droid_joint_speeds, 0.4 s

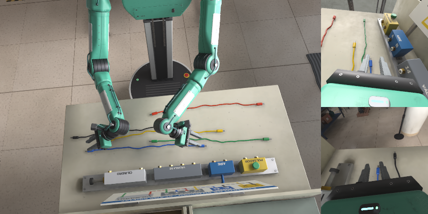R joints 33 13 -24 73 -33 -100 -93, 689 -388 98, 17 -80 -57, -98 -21 -1, 30. L joints 49 -4 -52 51 -16 -109 -72, 715 140 97, 22 78 -58, 97 -26 1, 30. Torso joints 823. Base. Camera 1094 -21 1326, -42 -1 -91, 8 100 -4

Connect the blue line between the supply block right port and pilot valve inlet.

[-0.05, -0.02, -0.02, -0.30, 0.00, 0.26, 0.21, 0.73, -0.09, -0.03, -0.03, -0.27, -0.03, 0.30, 0.14, 0.73, 0.000, 0.000, 0.000, 0.000]
